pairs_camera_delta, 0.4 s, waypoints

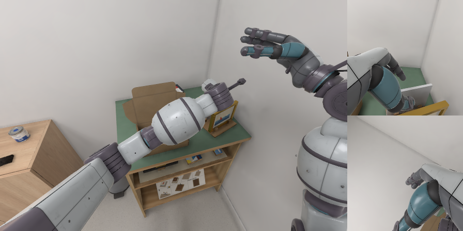R 201 -196 401, -93 -32 19, 36 -65 67, 119, tips 21 -14 152, 30 130 154, 6 130 155. L 224 -107 774, 49 24 84, 52 69 -50, 30, tips 22 -22 153, 22 -91 155, 9 -54 93. Base. Head -3 42. Camera 1547, 0 -74 -67

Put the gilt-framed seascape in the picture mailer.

R: position x=+0 y=+0 z=+1 thumb thumb_x=+0 thumb_y=+0 thumb_z=+0 index index_x=+0 index_y=+0 index_z=+0 middle middle_x=+0 middle_y=+0 middle_z=+0 | L: position x=+55 y=+33 z=+41 rotation rx=+5.2 ry=-16.8 rz=+9.1 grip=-1 thumb thumb_x=+0 thumb_y=-2 thumb_z=+0 index index_x=+0 index_y=+0 index_z=+0 middle middle_x=+0 middle_y=+0 middle_z=+0 | base forward=+0 left=+0 turn_left=+0.0
